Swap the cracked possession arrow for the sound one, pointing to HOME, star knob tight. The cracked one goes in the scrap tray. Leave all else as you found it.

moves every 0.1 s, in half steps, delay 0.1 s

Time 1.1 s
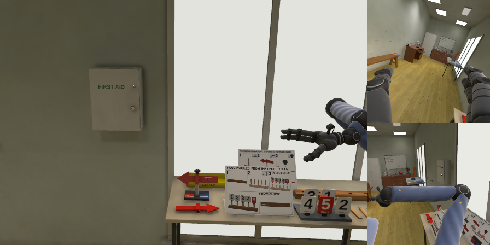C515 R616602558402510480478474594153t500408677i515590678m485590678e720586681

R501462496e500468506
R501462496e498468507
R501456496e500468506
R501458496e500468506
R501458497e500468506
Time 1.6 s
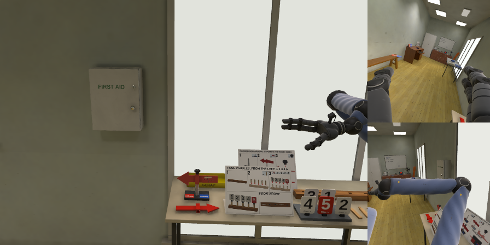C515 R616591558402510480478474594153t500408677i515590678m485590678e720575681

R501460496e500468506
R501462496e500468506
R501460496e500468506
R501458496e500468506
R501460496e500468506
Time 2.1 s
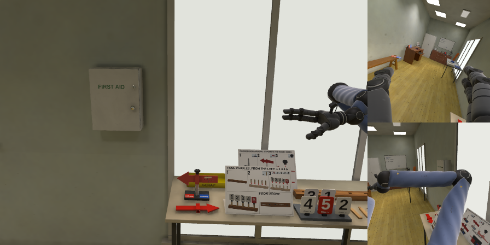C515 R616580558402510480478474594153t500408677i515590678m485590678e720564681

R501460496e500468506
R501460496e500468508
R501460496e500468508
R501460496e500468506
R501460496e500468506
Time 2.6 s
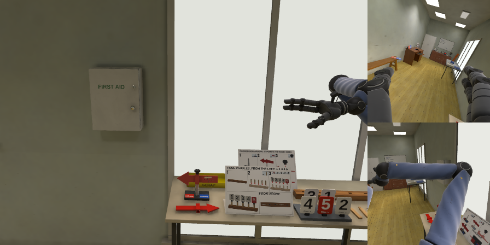C515 R616569558402510480478474594153t500408677i515590678m485590678e720553681

R501460496e500468506
R501458496e500468508
R501458496e500468508
R501460496e500470506
R501462496e500470506
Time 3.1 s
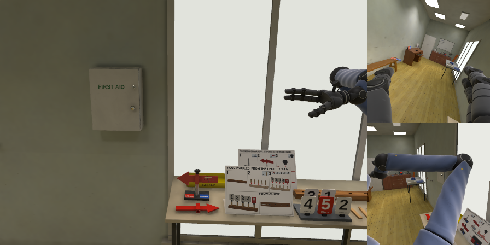C515 R616558558402510480478474594153t500408677i515590678m485590678e720542681

R503462495e500470506
R503462495e499470509
R501456496e500468508
R501458496e500468506
R501460496e500468506
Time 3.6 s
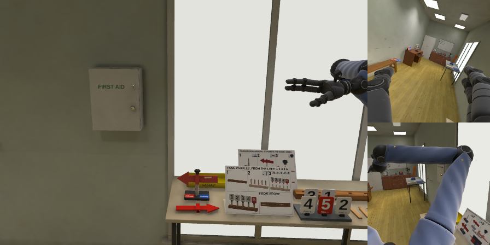C515 R616549558402510480478474594153t500408677i515590678m485590678e720534681

R501460496e500468506
R501458496e500468508
R501458496e500468508
R501458496e500468506
R501458496e500468506
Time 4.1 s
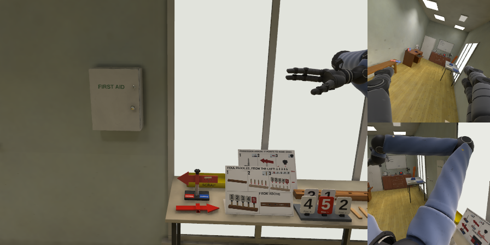C515 R616536558402510480478474594153t500408677i515590678m485590678e720520681

R500460494e500468506
R500460494e500468506
R503462495e499470509
R503464495e499470509
R501470496e497474509
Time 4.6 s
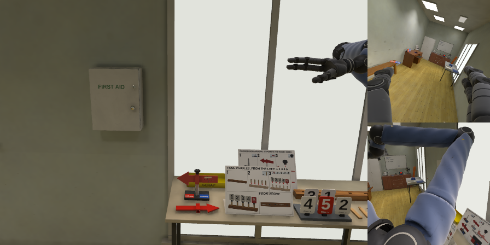C515 R616526558402510480478474594153t500408677i515590678m485590678e719509681

R501478496e499482509
R501484496e500492508
R501490496
hold
hold
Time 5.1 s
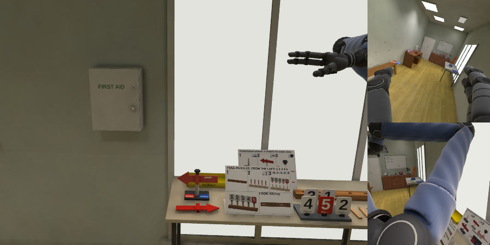C515 R616522558402510480478474594153t500408677i515590678m485590678e719506681

hold
B502503499
B504506497
B505509495
B507512494
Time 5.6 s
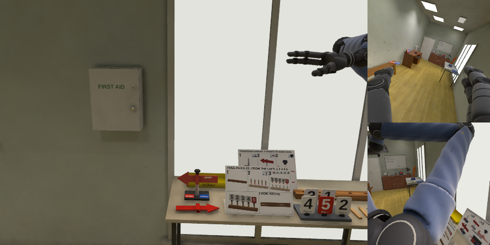C515 R614522558402510481479474594153t500408677i515590678m485590678e718506680

B509515493
B510519491
B512522489
B514524488
B516527487
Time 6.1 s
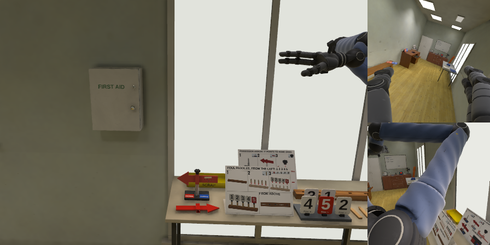C515 R603522559402510485483474595153t500408677i515590678m485590678e712506677

B518530485
B519533484
B520535483
B522538481
B524540480
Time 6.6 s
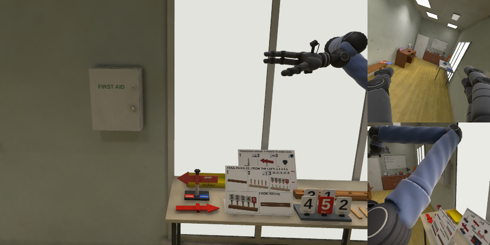C515 R585522561401510491489474596153t500408677i515590678m485590678e701506672

B525542479
B526545478
B528547477
B530549476
B531551475
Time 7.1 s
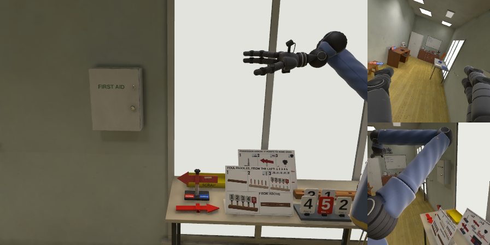C515 R561521566400510500497474596153t500408677i515590678m485590678e686506666

B531553474
B532554473
B534556472
B534558472
B535559471
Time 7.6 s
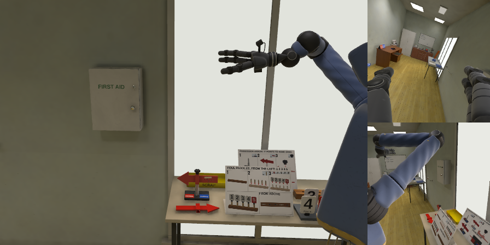C515 R535521573401510509506474596153t500408677i515590678m485590678e672506662

B536559471
B537561470
B537562469
B538562469
B538563469
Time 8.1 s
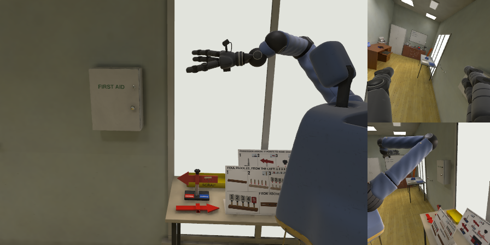C515 R501522587403510522519474595153t500408677i515590678m485590678e646506658

B538563469
B539564469
B538564469
B538564468
B539564468
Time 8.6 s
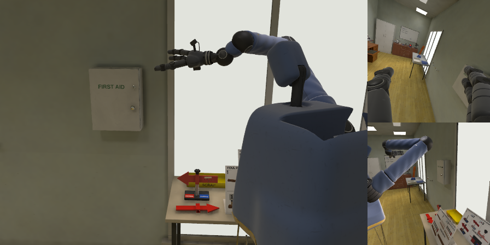C515 R471522605406510534530474592153t500408677i515590678m485590678e623506657

B538563469
B538563469
B538562469
B537561469
B537561470
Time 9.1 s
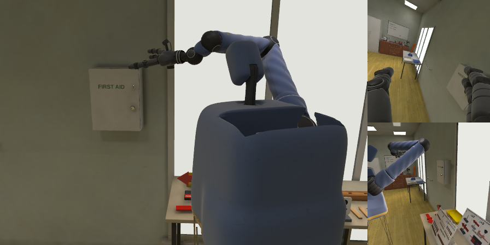C515 R444522626411510545541474587153t500408677i515590678m485590678e602506658

B536560471
B535558471
B534557472
B533555473
B533554473
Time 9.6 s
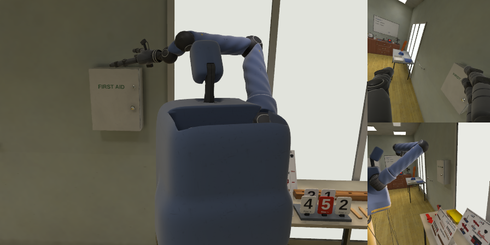C515 R421522647417510554550474582153t500408677i515590678m485590678e582506662

B532553474
B530551475
B528548476
B528546477
B527545478
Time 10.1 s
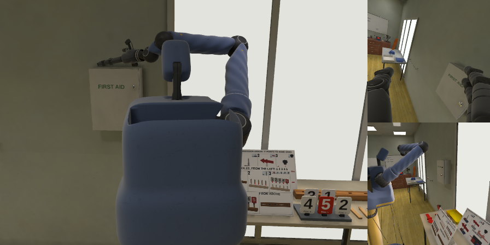C515 R404521668422510562558474577153t500408677i515590678m485590678e565506668

B525542479
B523539481
B522537482
B520535483
B519532484
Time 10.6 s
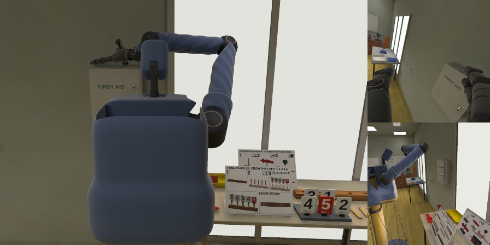C515 R391522685427510568564474573153t500408677i515590678m485590678e552506673

B517529486
B515526487
B514523488
B512521490
B510518491
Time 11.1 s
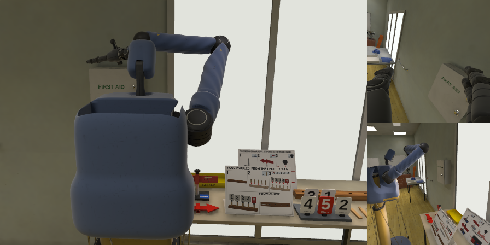C515 R384522697430510571567474569153t500408677i515590678m485590678e544506677

B509515493
B507512495
B504508496
B503505497
hold
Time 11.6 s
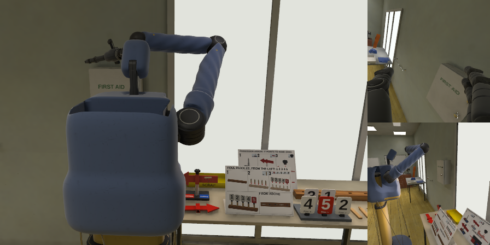C515 R381522702432510572569474568153t500408677i515590678m485590678e541505678

hold
hold
hold
hold
R501504504497502503500t500507500i500493500m500493500
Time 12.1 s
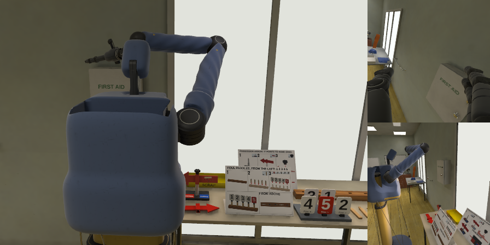C515 R382521702432510573569474568153t500408677i515590678m485590678e540506679

R510512512490504507500t500512500i500488500m500488500
R524524522481508514500t500511500i500489500m500489500
R536534535473514521500t500509499i500490499m500490499
R546546548465518528500t500507499i500490499m500490499
R553558557458522534500t500506500i500489500m500489500
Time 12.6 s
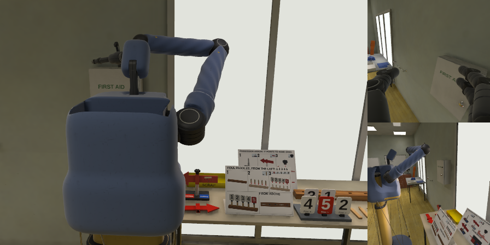C515 R390530711437515576577501563128t500423677i515573678m485573678e546512681

R560564559455524537500t500506500i500488500m500488500
R564566560454526539500t500507500i500488500m500488500e550542506
R567568555454528541500t500508500i500488500m500488500e555514483
R570566550456530541500t500508500i500488500m500488500e555514483
R571568547458530540500t500508500i500488500m500488500e551538497
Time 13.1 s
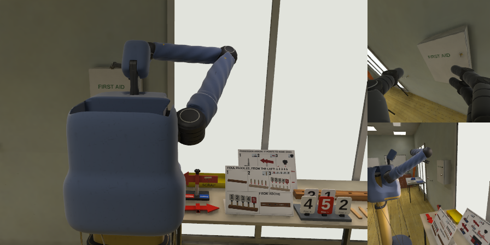C515 R410549727449527582578554531100t500434677i515556678m485556678e558519681

R571574547456532541500t500509500i500488500m500488500e551544501
R572572545459534542500t500509500i500489500m500489500e551518482
R575574540459536542500t500510500i500495500m500495500e552518480
R574572529462536541500t500510500i500496500m500496500e550538491
R575572527462538541500t500511500e547548496
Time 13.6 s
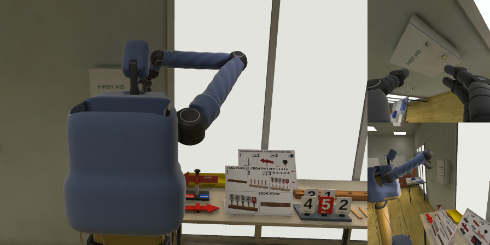C515 R430569739460540583554583486076t500446677i515544678m485544678e569525678

R575572525464538540500t500502500i500497500m500497500e548522481
R576574523466540540500t500511498i500489498m500489498e549512474
R576574516467542542500t500501500i500499500m500499500e547530481
R575578512467544542500t500512498i500493499m500493499e546546488
R578578507469544541500t500500501i500505501m500505501e546548486
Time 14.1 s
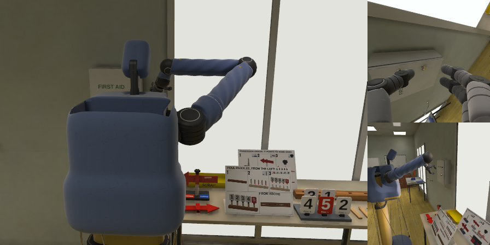C515 R454593746473554580498582443059t500457676i515538678m485538678e584536674

R579576505470546539500e544518474
R577576499470548539500e542514472
R575576493472548538500e543532476
R577578491474550537500e546544479
R576578489474552537500e546548479
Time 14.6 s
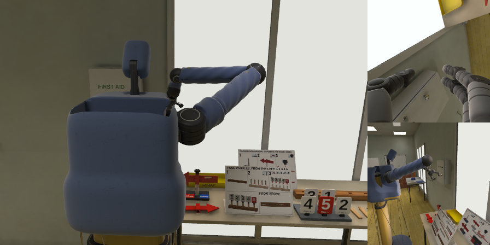C515 R477616746485567572442554438062t500457677i515541678m485541678e595543667

R574578483476552537500e544534472
R575578479476554537500e537514465
R573574473477556534500e535520470
R572574467477558532500e540538473
R570578462477560532500e542546472
